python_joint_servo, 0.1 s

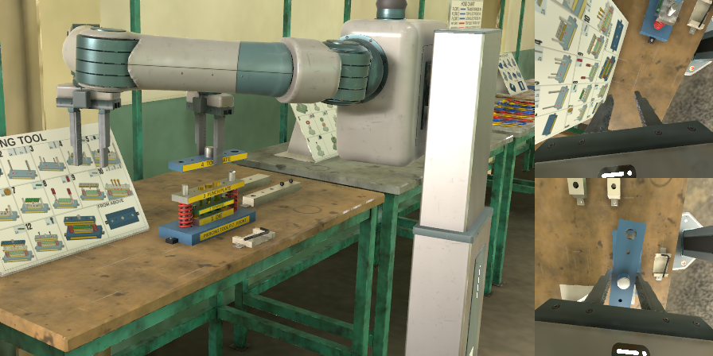R joints 84 19 -83 111 -94 97 17, 515 -12 186, 0 -1 -100, -96 27 0, 52. L joints 95 51 -92 100 93 -92 -25, 615 324 229, 0 0 -100, -96 -28 0, 49. Torso joints 738. Base. Camera -402 1490 579, 43 -87 -24, -89 -45 3
right.servo_j([1.463, 0.330, -1.456, 1.935, -1.645, 1.688, 0.297])
right.gripper.move(0.052)
left.servo_j([1.666, 0.895, -1.606, 1.749, 1.630, -1.599, -0.429])
left.gripper.move(0.049)
torso.move(0.738)
base.move(0.000, 0.000, 0.000)

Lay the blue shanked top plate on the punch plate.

right.servo_j([1.453, 0.297, -1.468, 1.938, -1.658, 1.676, 0.214])
right.gripper.move(0.042)
left.servo_j([1.667, 0.895, -1.605, 1.751, 1.631, -1.600, -0.427])
